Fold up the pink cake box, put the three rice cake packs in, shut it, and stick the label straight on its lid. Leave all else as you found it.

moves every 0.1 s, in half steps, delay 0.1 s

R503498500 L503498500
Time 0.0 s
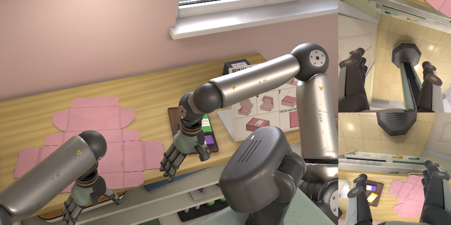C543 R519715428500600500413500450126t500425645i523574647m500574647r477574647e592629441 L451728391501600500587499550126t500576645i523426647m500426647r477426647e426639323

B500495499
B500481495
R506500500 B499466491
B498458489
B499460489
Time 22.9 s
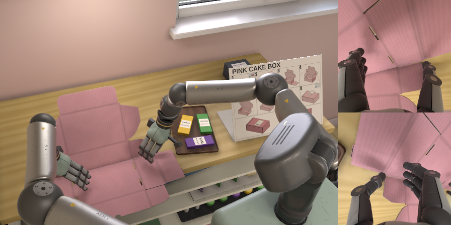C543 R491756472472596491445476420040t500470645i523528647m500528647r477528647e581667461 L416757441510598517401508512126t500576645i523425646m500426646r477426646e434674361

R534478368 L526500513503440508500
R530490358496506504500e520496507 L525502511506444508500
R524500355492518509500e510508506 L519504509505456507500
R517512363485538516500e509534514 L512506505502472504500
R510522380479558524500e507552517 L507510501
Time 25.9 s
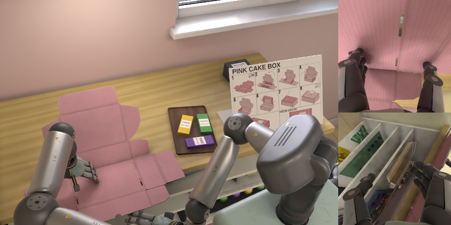C543 R481785414424553538441420492093t500444646i523554647m500554647r477554647e560697449 L421763443494597523407503464126t500577644i523424646m500426646r477426646e432679356

R501464499e521506519 Lt500498501
R501450496
R501448501r500503499 Lt500497501i500506503
R499452507497500500500r500505499
R497456513494500500500r500507499
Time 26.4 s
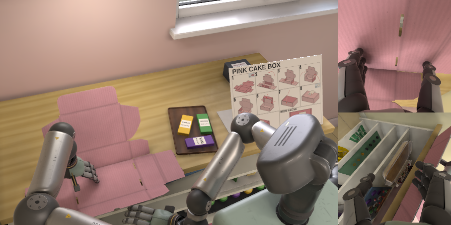C543 R481774414424553537441420492093t500444646i523554647m500554647r477550647e566701454 L421763443494597522407503464126t500577645i523424646m500426646r477426646e432678356

R494460516491500498500r500508499e521488519 Li500507503
R491464519490502494500t500500499r500509498 Lt500497501
R490466520490504491500r500509498
R489468522486508485500r500509498 Li500508503
R489470525482510481500r500509498e488490492 Lt500497501
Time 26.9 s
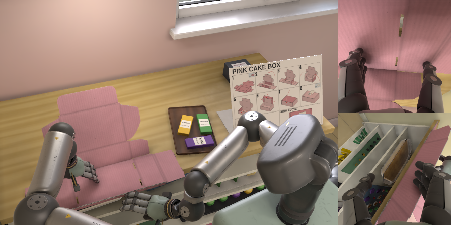C543 R479765419428560534436423500093t500444645i523554647m500554647r477552647e572703458 L421763443494597523407503464126t500577644i523424646m500426646r477426646e432679356

R489474525480512477500e475456489
R487478526483514474500r500510498e468436491
R488484529484514473500r500511499e469432486 Lt500496501
R488486529483514471500r500510499e471436485 Li500509502
R489490528481514470500e469438478
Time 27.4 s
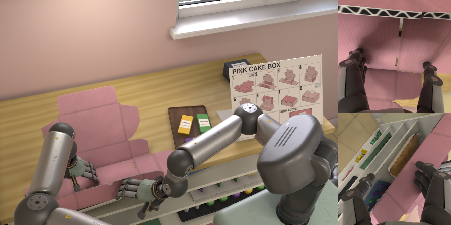C543 R477759426447580529421441520093t500444645i523554647m500554647r477555646e567693455 L421763443494597523407503464126t500577644i523424646m500426646r477426646e432679356

R489494528481512467500r500508499e469440472
R489498525481508470500r500506499e474444472 Lt500495502i500510504
R490500520484506475500r500504500e477454472
R495500514489506485500e483474480 Lt500495503
R496502510494504492500r500502501 Lt500494503i500511504
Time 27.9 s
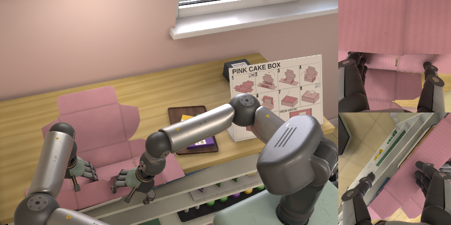C543 R475758430471594519412466533093t500444645i523554647m500554647r477558646e560677449 L421763443494597523407503464126t500577644i523424645m500426646r477426646e432679356

R501506508r500502501 Li500511504
R502508507r500502500
Rr500501500 Lt500494503
Li500512505
Rr500500501
Lt500494503
Rr500500501
Rr500499501 Lt500493502i500513504
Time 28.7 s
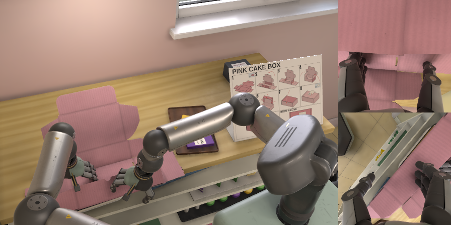C543 R475757431472594518412467534093t500444645i523554647m500554647r477557646e559676448 L421763443494597523407503463126t500577645i523425646m500426646r477426646e432679356

Rr500500501
R504510501504500504500t500503500i500497500m500497500r500496500
R510512495511496515500t500507500i500493500m500493500r500492500
R516512485516490527500t500510500i500490500m500490500r500489500
R521512476524486537500t500510500i500489500m500489500r500487500 Li500514505
R522516469525484541500i500489500m500488500r500487500
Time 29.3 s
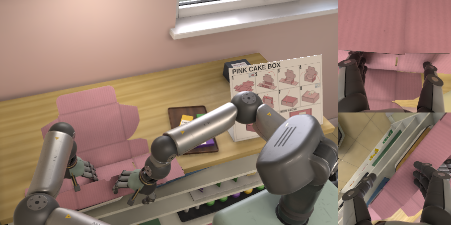C543 R476758430460588524415454527082t500449645i523549647m500549647r477552646e563677451 L421763443494597522407503463126t500577644i523424646m500426646r477426646e432679356

R521526465524480542500t500505500i500488500m500488500r500488500 Lt500492504i500515505
R521530465521480537500t500505500i500489500m500489500r500488500e520532520
R517526469516484530500t500506500i500495500m500495500r500495500e512522513
R521494479499494510500t500508500i500496500m500496500r500495500e513492509
R532446491476508484500t500502500i500499500m500499500r500500501e517454507 Li500515505
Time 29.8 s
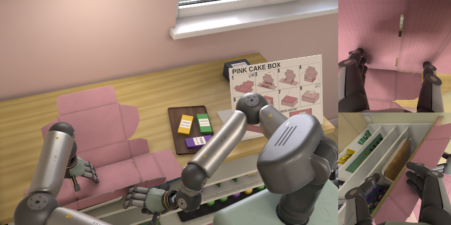C543 R479764421428562531435424501058t500458645i523534647m500533647r477535646e568683456 L421763443494597522407503464126t500577645i523425646m500426646r477426646e432679356

R539408505461518466500t500508499i500494499m500494499r500495500e526416504 Lt500491503
R548394516455526455500t500502500i500498500m500499500r500498500e540406506
R550400522455530455500t500505500r500497500e543424506 Li500516505
R541438529467528465500t500506500i500498500m500498500r500497500e531454504
R531472538480524474500t500515497i500493498m500493498r500492498e518462497
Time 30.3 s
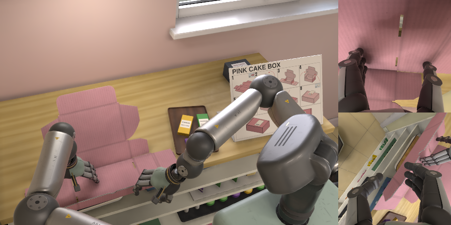C543 R491743422453586517421450535049t500464644i523530647m500531647r477532647e576665458 L421763443494597522407503464126t500577644i523424646m500426646r477426646e432679356

R519488548490522481500t500501500i500501500m500501500r500501500e509458490
R510494552498522485500r500502500e497460482 Li500517505
R505498542502520486500e487468478
R503508530505518488500t500497501e477482477
R503528518508520491500 Lt500490504
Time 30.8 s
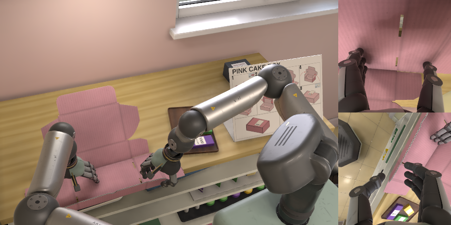C543 R496739434473595516423468555045t500468644i523530647m500531647r477530646e578655455 L421763443494597522407503464126t500577644i523425646m500426646r477426646e432679356

R502542513508516494500
R501542514510510498500 Li500518506
R499534523508504499500e486528504
R494524534506502502500
R486512546503504503500
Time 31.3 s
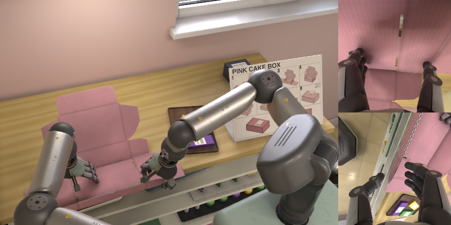C543 R496749439480594526428467562047t500467645i523531647m500531647r477531646e571658452 L421763443494597522407503464126t500577644i523424646m500426646r477426646e432679356

R474496557497512503500 Lt500490504
R462490558487518502500 Li500519506
R449494551479522497500
R441498533476522497500
R438500507479518503500t500502500 Li500519505
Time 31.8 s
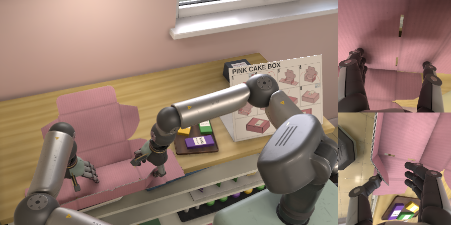C543 R488749453483596521437473573048t500466645i523531647m500531647r477531646e569663452 L421763443494597522407503464126t500577645i523425646m500426646r477426646e432679356

R441500485484514510500 Lt500489503
R453502469488512516500e488516495
R466504460490512520500e505514510
R481510452490510518500e511526518 Lt500489504
R492512455491508513500e513534519 Li500520506
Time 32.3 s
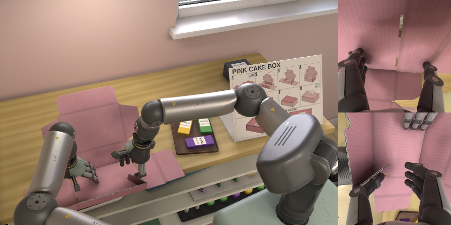C543 R473750449476597508450480584046t500467645i523531647m500531647r477531646e563668449 L421763443494597522407503464126t500576644i523425646m500426646r477426646e432678356

R496508475495504509500e508524512
R501502496499500501500e499508501 Li500520506
R505496510502498494500
R513492525508496488500
R526488549513494479500 Lt500489505
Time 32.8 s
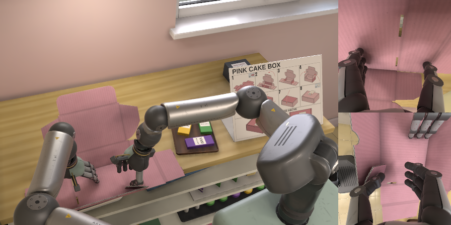C543 R472751444472596506453481586045t500468645i523531647m500531647r477531646e564672451 L421763443494597522407503464126t500577644i523425646m500426646r477426646e432678356

R539488564511494478500t500499500 Li500521506
R553500563501500493500
R566514558488508511500 Lt500489504
R579524556481514521500e623534587
R579522559481514521500e625534573
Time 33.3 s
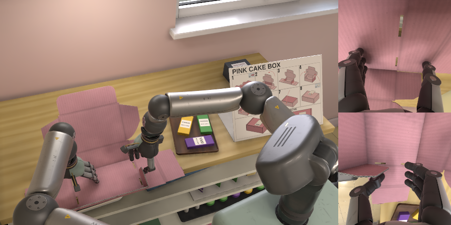C543 R484751459479597508451482585046t500468645i523531647m500531647r477531646e571671456 L421763443494597522407502464126t500576645i523425646m500426646r477426646e432678356

R572512569488508513500e599524548
R553504579e561512525
R524500591e520504507
R496504595e477502493
R470512591501500499500e445506481 Li500521507
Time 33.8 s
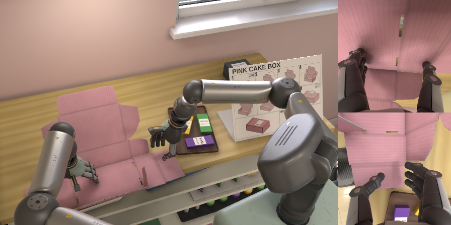C543 R500754479469595501459485590046t500467645i523531647m500531647r477531646e594676468 L421763443494597522407503464126t500576645i523426646m500426646r477426646e432679356

R456514571
R449510527
R458502481 Li500521506
R488494441 Lt500490503
R513486418
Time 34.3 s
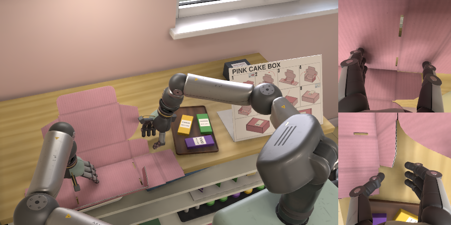C543 R489757491470595501458486590046t500467645i523531647m500531647r477531646e579677462 L421762443494597522407503464126t500576645i523426647m500426646r477426646e432678356

R523482405501502499500e533484514
R510484404502502494500 Li500520505
R484492416506502490500 Li500520505
R458498436509502490500i500498500
R441504455515500495500i500498500
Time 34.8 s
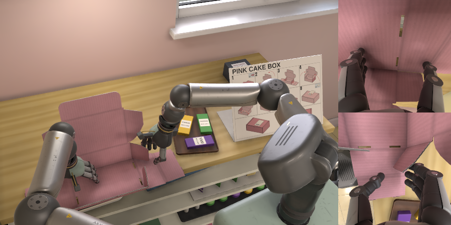C543 R491753469473596505460484590046t500467645i523533647m500531647r477531646e582674463 L422762443495597522407503464126t500576644i523426647m500426646r477426646e432679356

R435510474520500499500 Li500519505
R436516494518500500500i500499500
R441518509514500502500
R452520521510500504500 Li500519505
R465518522507500504500 Lt500490504
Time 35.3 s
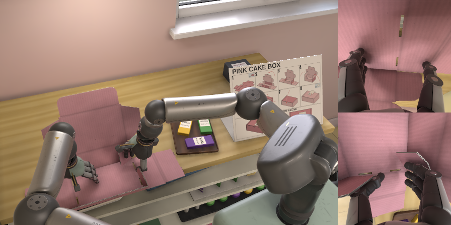C543 R474756464475595519460472587046t500467645i523530646m500531647r477531646e563675451 L421763443494597522407503464126t500576645i523426647m500426646r477426646e432678356

R480512514i500501500
R490506505
R499502501i500502500
hold
Ri500503500
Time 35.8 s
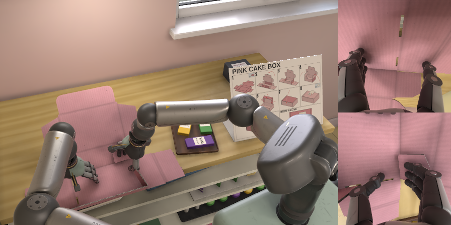C543 R469759467474594522460469586046t500468645i523530646m500531647r477531646e559677448 L421763443494597522407503464126t500576645i523426646m500426646r477426646e432678356

Rt500499500
R508496497501502499500i500503501
R525484487501504493500 Lt500491503
R540474485498504490500 Li500519505
R553476494493502493500
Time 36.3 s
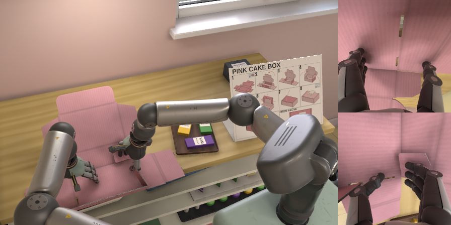C543 R471757466476594523460469587046t500467645i523532647m500531647r477531646e559676448 L421763443494597522407503464126t500576645i523426646m500426646r477426646e432678356

R562484512489500501500
R568492526482496511500i500499500
R569494521484490515500
R558490498501482508500
R548486467520472499500e542478516 Lt500492504
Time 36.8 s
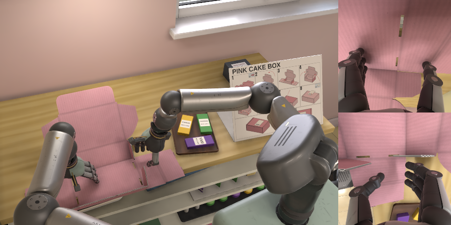C543 R487753468472595512459476588047t500467645i523532647m500531647r477531646e579675462 L421763443494597522407503464126t500576645i523426646m500426646r477426646e432678356

R546480433539454492500e517458499
R549480415550442488500e502448489
R550484413550438486500e487442478 Li500518506
R552492426547434483500e484430470 Lt500492503
R555502447541432480500e496444478
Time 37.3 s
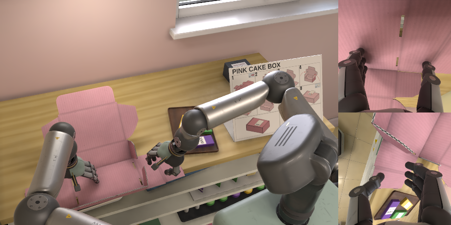C543 R501748452467589532425455549047t500467645i523532647m500531647r477531646e584664462 L422762443494597522407503464126t500576645i523426646m500426646r477426646e432679356

R559512461535430478500e508470491 Lt500493502i500517505
R562522472532430475500e519488503 Lt500494502
R563528481534432477500e519500509
R556534485534438479500e510510509 Lt500494502
R547544489535450485500e487516502
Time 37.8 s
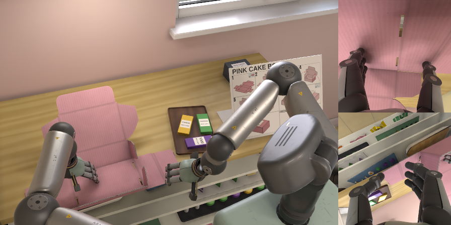C543 R516752442460583539408467476047t500467645i523532647m500531647r477531646e586655459 L422762443495597522407503464126t500576645i523426647m500426646r477426646e432679356

R532558497534472495500e441528482 Lt500494502
R520568502531490504500e392524447
R513576503532500509500e356544418 Li500516505
R507576504529502512500
R502556507518500510500
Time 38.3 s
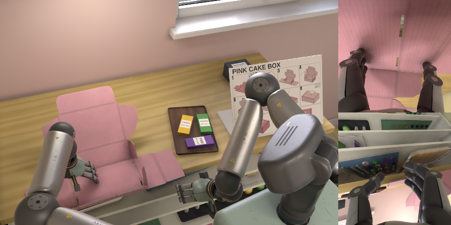C543 R524768441453570554417484447047t500467645i523532647m500531647r477531646e566663450 L422762443495597522407503464126t500576644i523427647m500426646r477426646e432679356

R498538520509500505500
R493524544
R484514558501502501500e566500564 Li500516504
R486502552e578496566
R495494533e567498551
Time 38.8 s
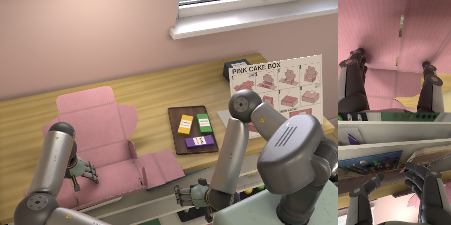C543 R522778450450562560417485446047t500467645i523532647m500531647r477531646e562673450 L421762443494597522407503464126t500576645i523426647m500426646r477426646e432678356

R501478520e547486531
R505464510499498501500e541470520 Li500515505
R503454505499494504500e567470533
R500448506496490507500e599480548
R499444504494486510500e635480553
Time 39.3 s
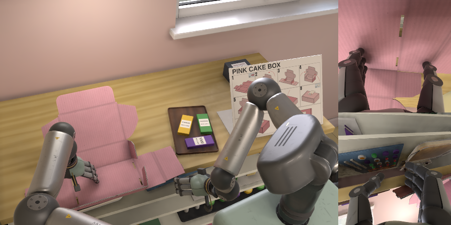C543 R522772456447562559419483444047t500467645i523532647m500531647r477532646e577669460 L421763443494597522407503464126t500576645i523426646m500426646r477426646e432678356

R495442503492482515500e660478545
R486438498490478518500e664490533
R473432492483474519500e660512521 Lt500494503i500515505
R460432488478474518500r500500501e627526511
R451436489475478516500 Lt500493503
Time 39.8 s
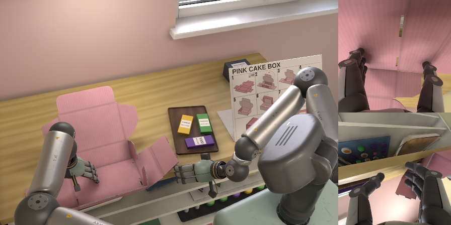C543 R519756455431559542432468434047t500467645i523532647m500531647r477531646e616667470 L422763443495597522407503464126t500576645i523426646m500426646r477426646e432679356

R443442489471482509500
R433446491465488501500r500501500 Li500514505
R430464489466492496500
R427484483471492496500r500502500e446490498 Li500514505
R422506476476494500500e435508501 Li500514504
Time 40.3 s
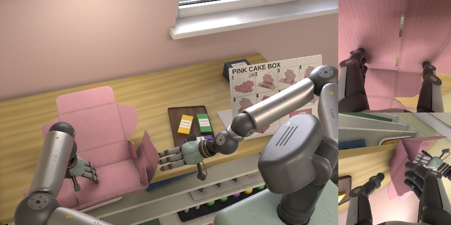C543 R503741452423562515444446437047t500467645i523532647m500531647r477530647e621663469 L421762443495597522407503464126t500576645i523426647m500426646r477426646e432679356

R418520472479494503500e428526503 Lt500494502i500513504
R433524476485496502500
R458518484492498501500
R504510498503500500500i500501500r500500499 Li500513504
R556502515516504500500 Lt500494502
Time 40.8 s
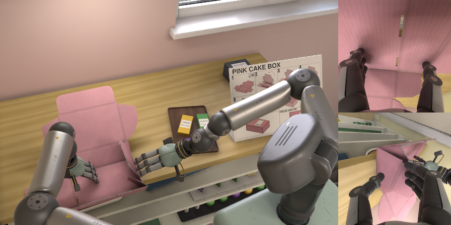C543 R485745447422563501447435445047t500467645i523530646m500531647r477532647e606668469 L421762443495597522407503464126t500576645i523426647m500426646r477426646e432678356

R591494527526506501500e571482501
R600490529530508500500e578476497 Li500513504
R576476522522510490500e547460489 Lt500494503
R539456516509512478500e500428476
R509430514495516463500e455390455 Lt500493503
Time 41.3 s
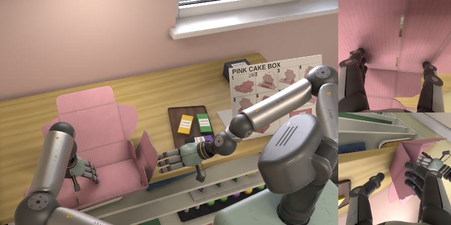C543 R505743453424563517443448437047t500467645i523531646m500531647r477531646e621662468 L422762443495597522407503464126t500576644i523426647m500426646r477426646e432679356

R497406516484522446500e431390445 Li500512503
R495408514481524446500e430418449
R498440506486518464500
R499472501492510482500 Li500512504
R501490501 Lt500494502
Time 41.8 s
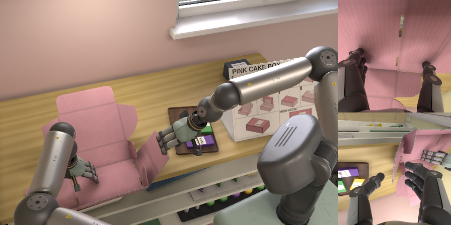C543 R507724456456588519418469452047t500467645i523531646m500531647r477532646e608640457 L421763443494597522407502464126t500575645i523426646m500426646r477426646e432679356

hold
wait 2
Li500512505
hold
R496500502
hold
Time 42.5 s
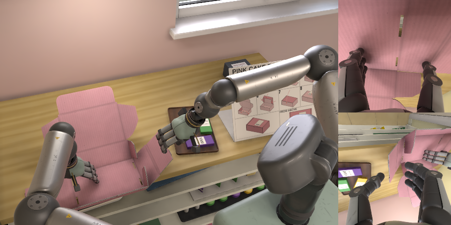C543 R507723456459589518416471454047t500467645i523531646m500531647r477532646e607639456 L421762443494597522407503464126t500575645i523425647m500426646r477426646e432679356

hold
hold
R498506517495502509500t500503500i500497500m500496500r500497500
R495514539488504519500t500505500i500495500m500495500r500496500
R494524564479506532500m500495500
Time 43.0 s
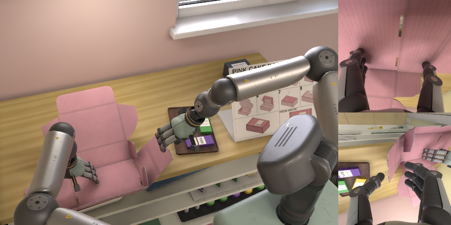C543 R506724459455588516417466456044t500468645i523530646m500530647r477531646e608641457 L421762443494597522407503464126t500575645i523425647m500426646r477426646e432679356

R494532580476508540500t500505500i500495500m500496500r500496500 Lt500494503
R495538578477508538500t500501500i500500501m500499500r500501500e575592539
R494538561482506532500t500507498i500497499m500497499r500497500e554578526
R489538530490504520500t500501500i500499500m500499500r500500501e522558517 Li500512503
R485540505t500501500e494534510 Lt500494502
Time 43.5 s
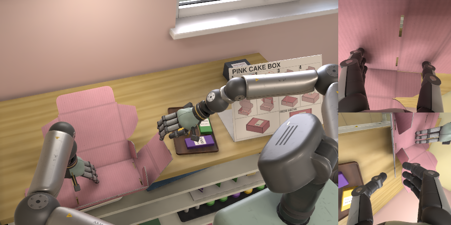C543 R504733477431572505430435471033t500474644i523525646m500525646r477527646e626662468 L421762443494597522407503464126t500575645i523426647m500426646r477426646e432678356

R472542489t500506499i500496500m500496500r500497500e471526509
R462542482t500500501i500499500m500500501r500498500e458524508 Lt500494502
R465534485m500501500r500498500e461516505
R475524489t500497501i500502500m500502500e470514503 Lt500495502
R487512494e483508501
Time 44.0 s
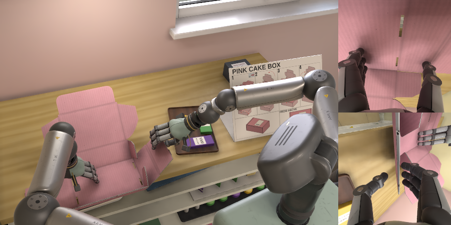C543 R496743474430571504431433471031t500475645i523523646m500524647r477525647e619669470 L421763443494597522407503464126t500576645i523426646m500426646r477426646e432678356

R496502496i500501500e494502500
Re497500500 Li500511504
hold
Rt500502500i500499500m500498500r500498500 Lt500496502
Rt500505500i500495500m500495500r500495500
Rr500495500 Lt500496501
R499500499t500505500i500495500m500495500r500495500 Li500511504
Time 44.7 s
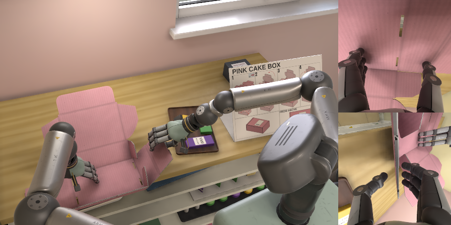C543 R495744474430571504431433471030t500475645i523524646m500523647r477523647e617670470 L422763443494597522407503464126t500576645i523426646m500426646r477426646e432678356

Rt500505500i500495500m500495500r500495500
Rt500505500i500495500m500495500r500495500
Rt500505500i500495500m500495500r500495500 Lt500496502
Rt500505500i500495500m500495500r500495500
Rt500505500i500495500m500495500r500495500
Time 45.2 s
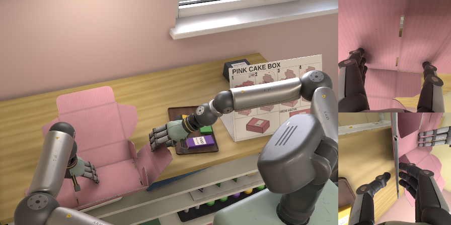C543 R495744474430571504431433471016t500482645i523516646m500516647r477516647e617670470 L421763443494597522407503464126t500576644i523426646m500426646r477426646e432678356

Rt500505500i500495500m500495500r500494500 Li500510504
Rt500505500i500495500m500495500r500494500 Lt500495502
Rt500505500i500495500m500495500r500494500
Rt500505500i500495500m500495500r500494500
Rt500505500i500495500m500495500
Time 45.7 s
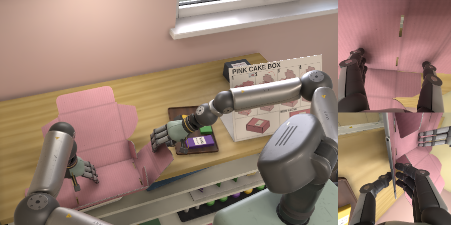C543 R495744474430571504431433471003t500489645i523509647m500509647r477508647e617670470 L421762443494597522407503464126t500576645i523426647m500426646r477426646e432678356

R500500500t500504498i500499499m500498499r500497498
Rt500509495i500497498m500497498r500496497
Rt500513493i500495497m500495497r500494496
hold
Rt500512494i500493497m500493497r500492497
R499498499 L501520493
L501518496i500510503
L503506497499500501500
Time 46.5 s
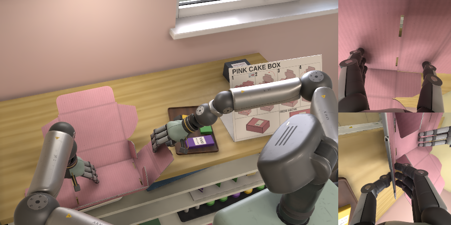C543 R495744474430571504431433471000t500491645i523507646m500507646r477506647e617670470 L421762443494597522407503464126t500576645i523426647m500426646r477426646e432678356

R499500499 L501488499500500500500i500509503
L501466499
R501498496 L504448498t500499501i500502501e504472501
R505498497 L510450498501498501500t500503499i500494498e506466502
R508498499 L514458496500494500500i500492497e507468504
